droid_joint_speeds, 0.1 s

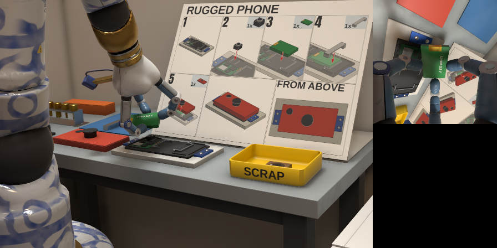R joints -60 -14 -59 136 -35 29 45, 441 -48 53, 44 -8 -90, 84 -31 44, 38, tips 0 -31 133, 25 15 133, -18 11 130. Torso joints 405. Camera -543 -471 329, 91 33 -26, 32 -94 -6

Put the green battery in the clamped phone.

[-0.20, 0.22, -0.72, -0.29, 0.82, 0.55, -0.22, 0.84, 0.000, 0.000, 0.000, 0.000, 0.000, 0.000, 0.000, 0.000, 0.000, 0.000]
